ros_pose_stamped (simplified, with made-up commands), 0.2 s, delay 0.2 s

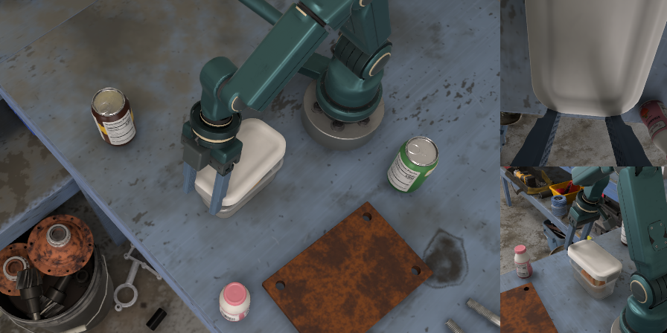R 291 -137 1216, 33 0 -94, 28 96 9, 46. Camera 572 45 2037, -40 -15 -91, -42 91 3
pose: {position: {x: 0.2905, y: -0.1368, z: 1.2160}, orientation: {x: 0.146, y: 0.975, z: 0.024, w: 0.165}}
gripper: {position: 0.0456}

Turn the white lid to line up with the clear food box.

pose: {position: {x: 0.2881, y: -0.1443, z: 1.2135}, orientation: {x: 0.190, y: 0.967, z: 0.019, w: 0.167}}
gripper: {position: 0.0391}
